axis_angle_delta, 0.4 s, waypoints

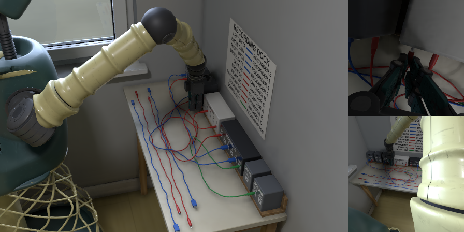R 770 1 821, 0 0 -100, -13 -99 0, 8. Base. Camera 76 -1419 1904, 31 75 -59, 92 -38 0

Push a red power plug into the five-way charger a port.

position: 1.1 -0.1 0.1; gripper: 0.0
base: 0.0 0.0 0.0
